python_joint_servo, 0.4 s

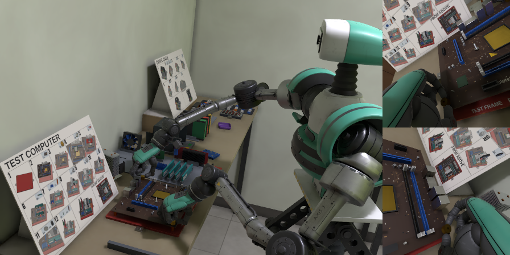R joints 72 52 -92 78 83 -31 -4, 584 -249 849, 2 1 -100, 87 50 2, 7, tips 15 32 106, 19 63 108, 6 44 64, -10 41 56, -22 40 51. L joints 32 25 -59 108 6 -79 59, 451 21 850, 2 -1 -100, -100 6 -2, 7, tips 19 -32 106, 18 -63 108, 6 -44 63, -10 -41 57, -22 -42 51. Torso joints 318. Base. Camera 434 1057 1565, -1 -94 -35, -99 -3 10
right.servo_j([1.258, 0.906, -1.614, 1.359, 1.456, -0.534, -0.064])
right.gripper.move(0.007)
right.move_thumb(0.015, 0.032, 0.106)
right.move_index(0.019, 0.063, 0.108)
right.move_middle(0.006, 0.044, 0.064)
right.move_ring(-0.010, 0.041, 0.056)
right.move_little(-0.022, 0.040, 0.051)
left.servo_j([0.559, 0.443, -1.023, 1.884, 0.105, -1.385, 1.025])
left.gripper.move(0.007)
left.move_thumb(0.019, -0.032, 0.106)
left.move_index(0.018, -0.063, 0.108)
left.move_middle(0.006, -0.044, 0.063)
left.move_ring(-0.010, -0.041, 0.057)
left.move_little(-0.022, -0.042, 0.051)
torso.move(0.318)
base.move(0.000, 0.000, 0.000)

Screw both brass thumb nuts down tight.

right.servo_j([1.230, 0.891, -1.561, 1.302, 1.648, -0.570, -0.364])
right.gripper.move(0.006)
right.move_thumb(0.015, 0.033, 0.106)
right.move_index(0.019, 0.062, 0.108)
right.move_middle(0.006, 0.044, 0.063)
left.servo_j([0.544, 0.381, -1.020, 1.861, 0.010, -1.493, 1.139])
left.move_thumb(0.018, -0.031, 0.106)
left.move_index(0.018, -0.062, 0.108)
left.move_middle(0.006, -0.043, 0.069)
left.move_ring(-0.010, -0.039, 0.060)
left.move_little(-0.022, -0.042, 0.054)
